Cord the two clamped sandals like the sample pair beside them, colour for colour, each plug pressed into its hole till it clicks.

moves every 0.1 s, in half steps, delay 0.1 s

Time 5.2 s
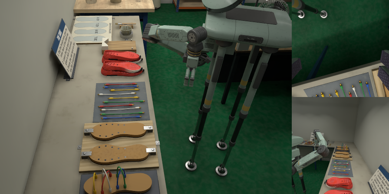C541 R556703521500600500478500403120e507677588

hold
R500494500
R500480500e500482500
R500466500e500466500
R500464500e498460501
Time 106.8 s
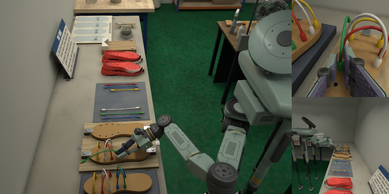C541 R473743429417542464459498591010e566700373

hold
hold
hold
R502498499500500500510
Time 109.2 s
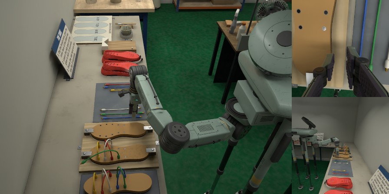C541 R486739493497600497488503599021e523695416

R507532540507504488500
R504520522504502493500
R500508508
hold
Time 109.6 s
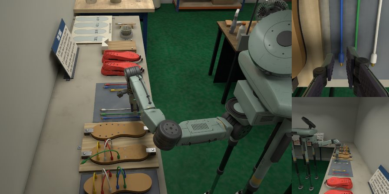C541 R487746501506600500491500600021e521698420

hold
hold
R501518498
R501534498
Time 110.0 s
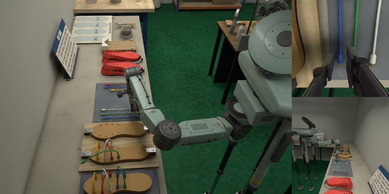C541 R487747501506600500491500600021e521699419

R500538500
R500530500500498500500
R500516500
hold
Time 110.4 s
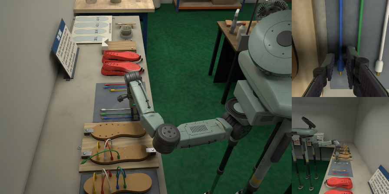C541 R487753501506600500491500600020e520703419

hold
R500500500500500500479
hold
hold
hold
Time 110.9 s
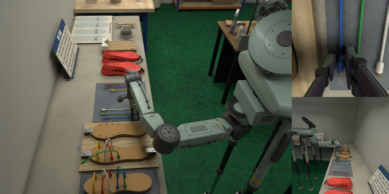C541 R487754501506600500491500600011e520703419

hold
hold
hold
hold
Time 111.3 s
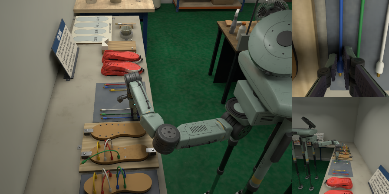C541 R487754501506600500491500600010e520703419

R500488500
R500472500499500504500e505480496
R498450501498500521500e512456492
R498434499496498538500e521440486
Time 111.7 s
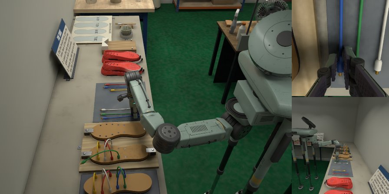C541 R487749501502600500490500600010e522698418

R495422495495496555500e531426479
R493420490492494569500
R492434465487488574500e534452472
R489446437485482573500e533470464
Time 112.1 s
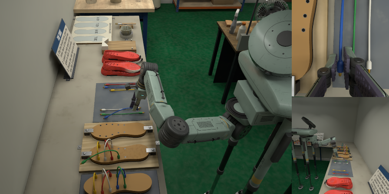C541 R486733499458591494486501599010e529684413

R484458411485478566500e542466457
R483466395486476562500e552460454
R487478387489478549500e555476443
R490488382491484534500e549522428
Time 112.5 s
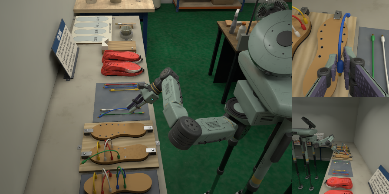C541 R483724479423560476470500595010e540677402

R489494379493488521500e557542414
R488498377497490513500e579532411
R492500382498490509500
R492504384496490509500
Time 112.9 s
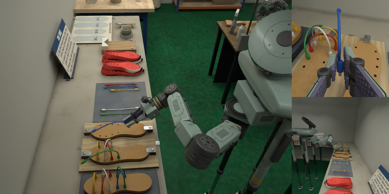C541 R481723452418547467462499592010e556685383

R487520402498494507500
R485540417499496504500
R486556444499498504500
R489562470
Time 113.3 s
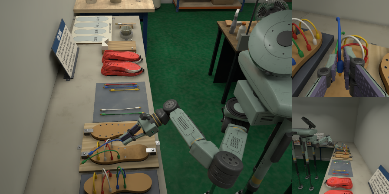C541 R478729432418543463458498591010e569692374

R494548487
R501526496
R502512499
hold
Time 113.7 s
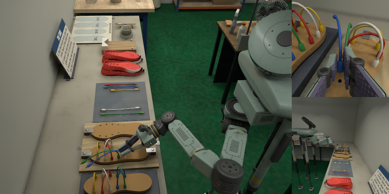C541 R477738429417542463458498591010e569696373

R501500502
hold
hold
hold
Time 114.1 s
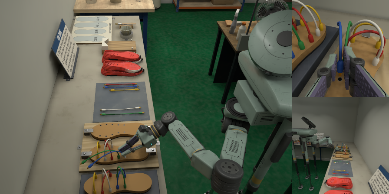C541 R477738429417542463458498591010e569696373

hold
hold
hold
hold
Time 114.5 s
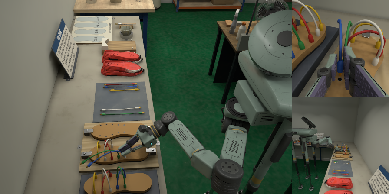C541 R477738429417542463458498591010e569696373

hold
hold
hold
hold
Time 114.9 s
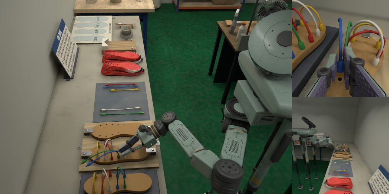C541 R477738429417542463458498591010e569696373

hold
R502504499
R502508499
R502510499
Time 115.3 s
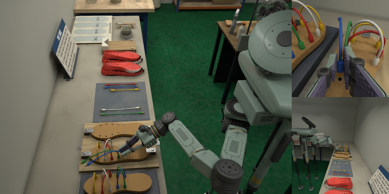C541 R478739429417542463458498591010e569696373

R502510501
R502510501
R502508501
R506506500
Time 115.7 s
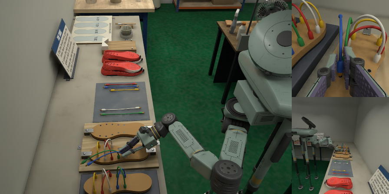C541 R478741429417542463458498591010e568697373

R511504503
R514504506
R516504506
R511506503
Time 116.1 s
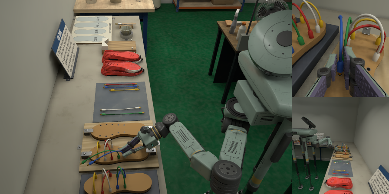C541 R479741430417541463458497591011e568697373

R504506499
R499506498
hold
hold
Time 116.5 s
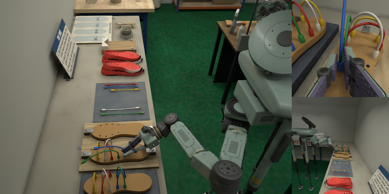C541 R480741430417541463458498591010e568697373

hold
hold
hold
hold
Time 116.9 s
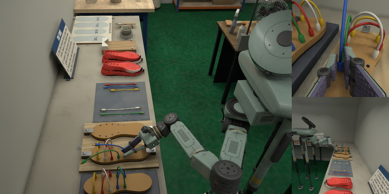C541 R480741430417541463458498591010e568697373

hold
hold
hold
hold
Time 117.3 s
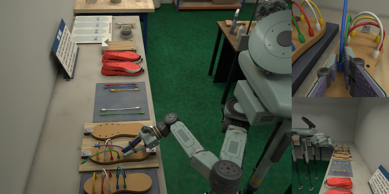C541 R480741430417541463458498591010e568697373

R499508498
R499512498
R499516498
R499518496
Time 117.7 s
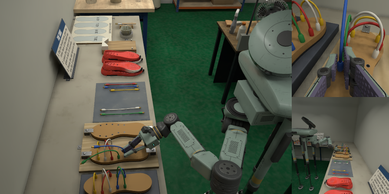C541 R480741430417541463458497591010e568698373

R499522496
R499524496
hold
hold
